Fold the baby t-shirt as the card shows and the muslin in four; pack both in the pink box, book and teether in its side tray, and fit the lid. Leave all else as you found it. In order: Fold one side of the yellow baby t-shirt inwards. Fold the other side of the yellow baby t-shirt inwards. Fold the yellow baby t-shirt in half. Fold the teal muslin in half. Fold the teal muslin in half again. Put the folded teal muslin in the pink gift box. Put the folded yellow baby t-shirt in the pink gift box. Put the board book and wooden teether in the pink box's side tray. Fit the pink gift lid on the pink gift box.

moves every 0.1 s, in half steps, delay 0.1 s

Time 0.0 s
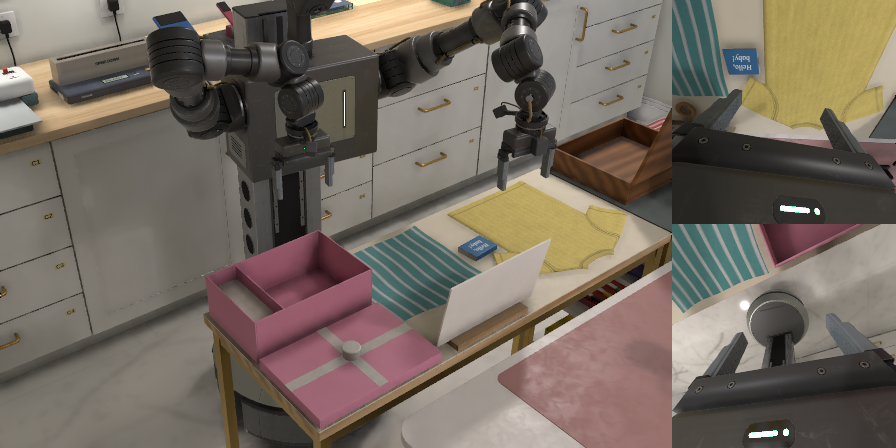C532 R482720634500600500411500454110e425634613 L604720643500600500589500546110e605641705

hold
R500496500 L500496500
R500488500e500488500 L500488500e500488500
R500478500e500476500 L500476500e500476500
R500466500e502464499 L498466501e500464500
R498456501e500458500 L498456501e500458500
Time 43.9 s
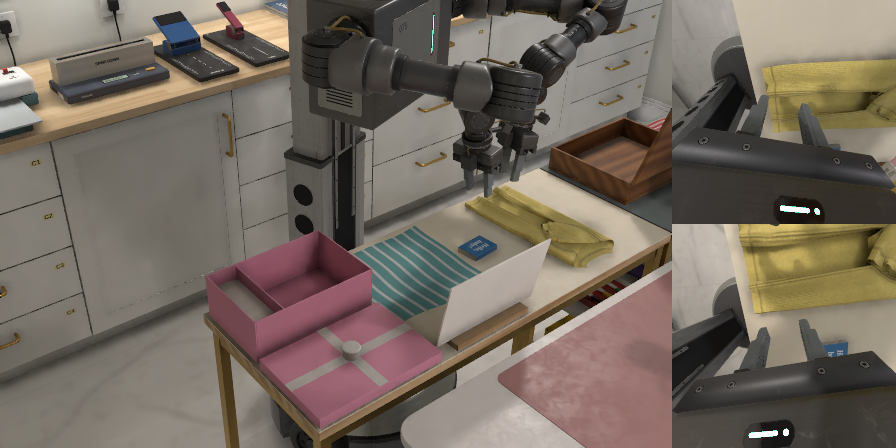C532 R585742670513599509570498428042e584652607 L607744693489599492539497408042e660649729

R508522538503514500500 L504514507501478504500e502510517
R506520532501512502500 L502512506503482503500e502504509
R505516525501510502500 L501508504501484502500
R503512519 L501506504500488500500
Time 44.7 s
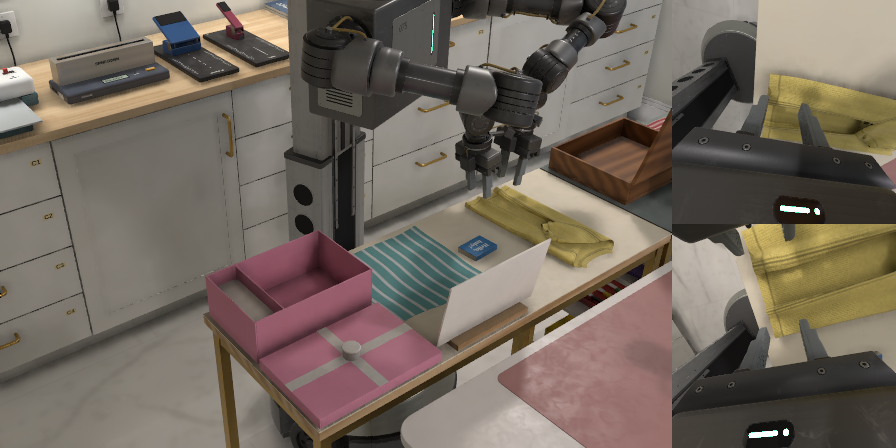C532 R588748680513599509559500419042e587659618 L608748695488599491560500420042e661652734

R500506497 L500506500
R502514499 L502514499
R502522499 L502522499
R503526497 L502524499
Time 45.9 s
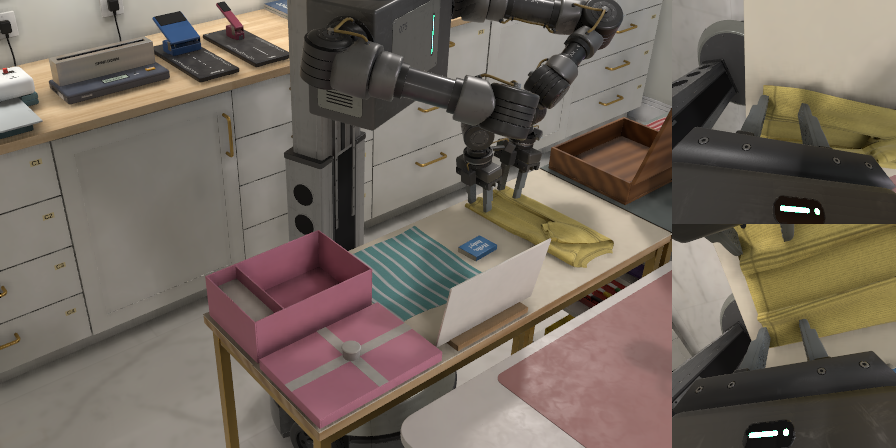C532 R588757679512599509559500419042e585665617 L609757695487599490559500419042e661661735

L500500500
R500500500
L500502500
R500504500
R500506500 L499504498
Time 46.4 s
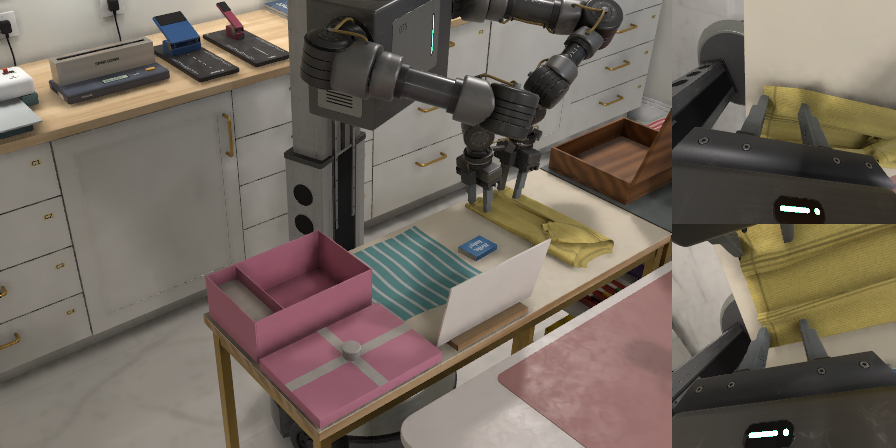C532 R589757679512599509559500420042e585665617 L609757694487599490559500419042e660661735

R500506500 L499506498
R500504500 L499506498
R500504500 L500506500
hold
R500506500
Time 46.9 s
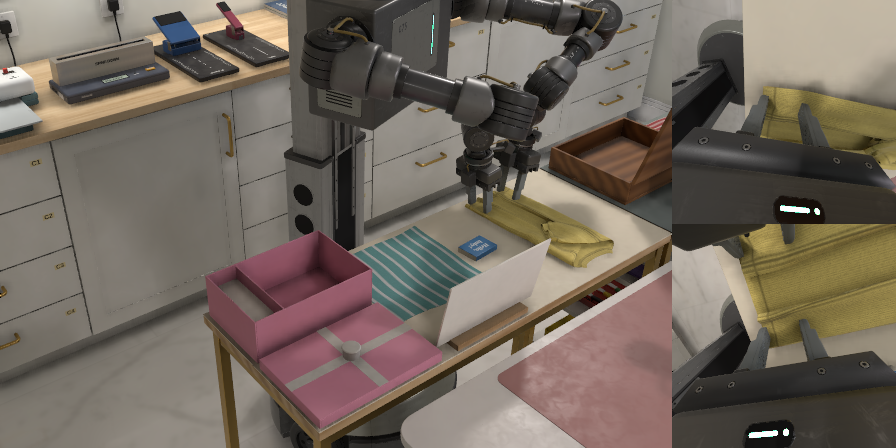C532 R588758679512599509559500420042e585666617 L608758694487599491559500419042e660661735

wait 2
R503504500500500500497 L500504500500500500497
R502504499
R503504497 L500506497
R505506496 L502504496500500500497
R505506496500500500497 L503504495
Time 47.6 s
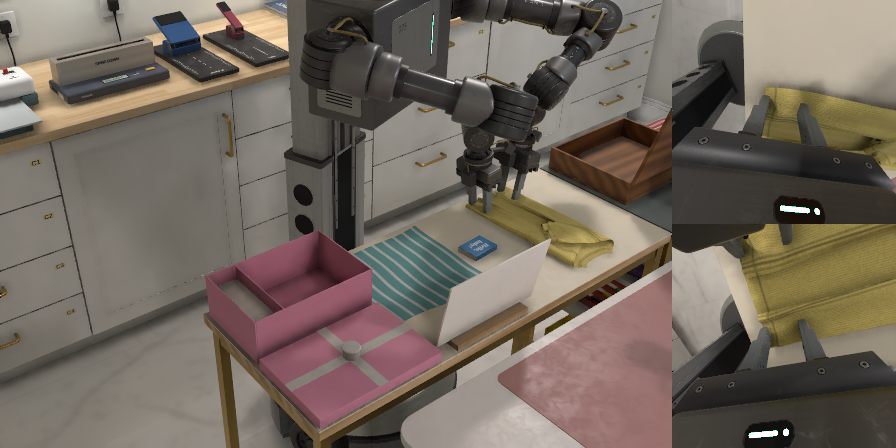C532 R589758679512599509559500420040e585666617 L608758694487599491559500419040e660661735

R503504495 L505504496500500500497
R505504493500500500497 L506504495
R505506493 L505506496500500500497
R505506493500500500497 L505506493
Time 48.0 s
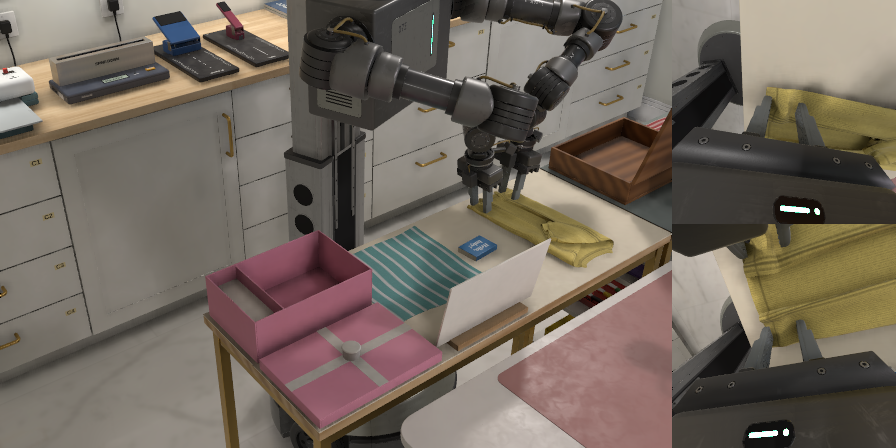C532 R589758679512599509559500420034e585666616 L609758694487599491559500419034e660661734

L505504496500498500497
R505506493500500500497 L506506495
R505506493 L505506496498500501497
R505506493499500498497 L505504496
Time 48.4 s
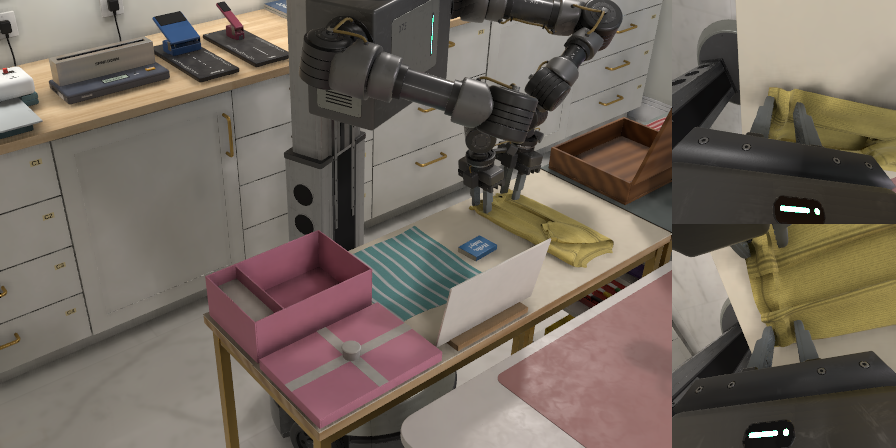C532 R590758678512599510560501420029e585666615 L609758693487599491559501420029e660661734

R505506493 L505506496499500498497
R503506495500500500497 L506506495
R505506493 L505506496500500500497
R505506493500500500497 L505506493
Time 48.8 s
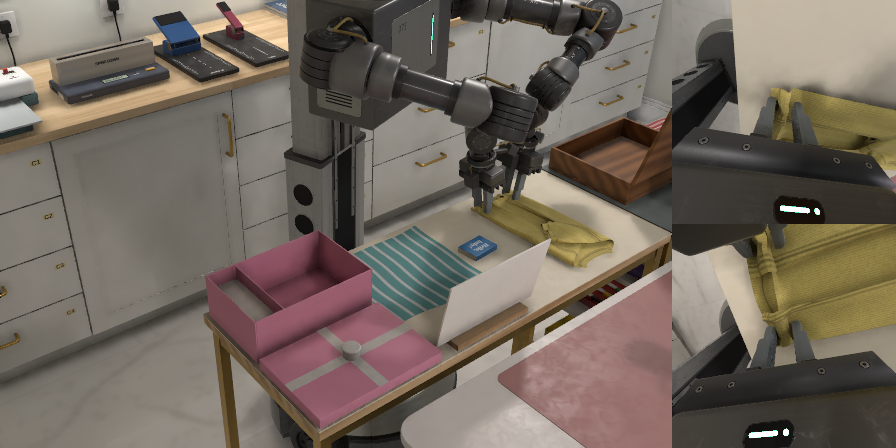C532 R590758677512599510560500420023e584666614 L610758692487599491559500419023e660661734

L505504496500500500497
R502506496497500500497
L502506499500500500497
R502506499500500500497 L502506499
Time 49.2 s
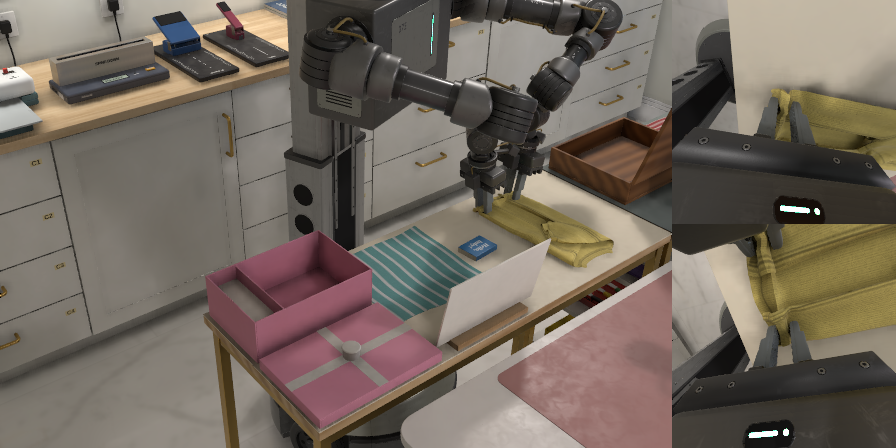C532 R591758677512599510560500420018e584666614 L610758692487599491559500419018e660661734

L502506499500500500497
R500506497500500500497
L503506500500500500497
R502506499500500500497
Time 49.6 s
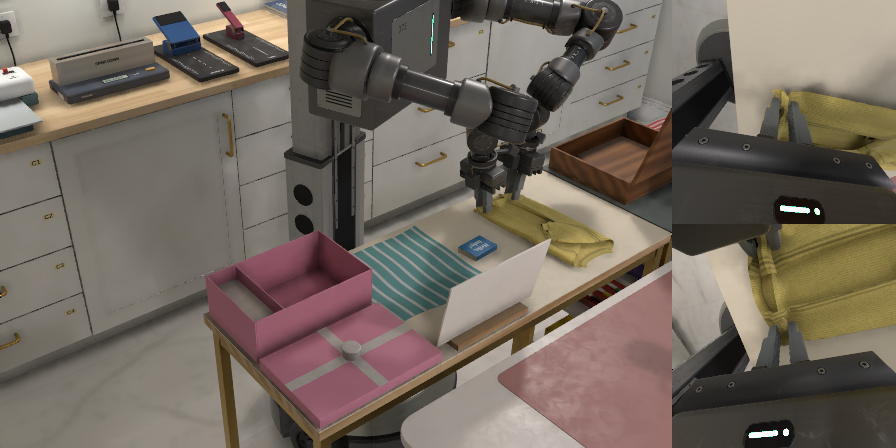C532 R591758677512599510560500420014e584666614 L610758691487599491559501419013e660661734

L503506500500500500497
R502506499500500500497
hold
hold
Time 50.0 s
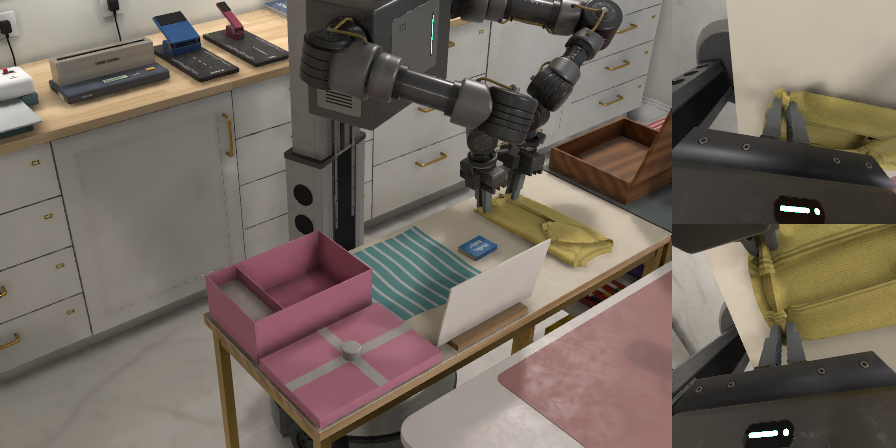C532 R591758677512599510560500420009e584666614 L610758692487599491559501419009e660661734

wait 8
R502504499 L502504499
R502500496 L502500499
R502496496 L503496497
R503488495 L505490496
R505482496501500502500 L505482496501500502500
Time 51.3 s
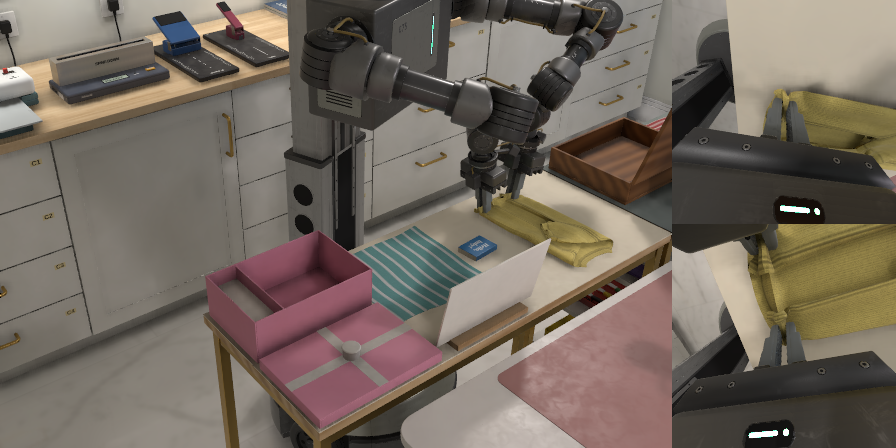C532 R591758676512599510560500420009e584665614 L610758691487599491559501419008e660661734

R505476493 L505476493
R506474492503500503500 L506474492501500502500
R508472488 L508470488504500502500
R512468487503500503500 L510468487
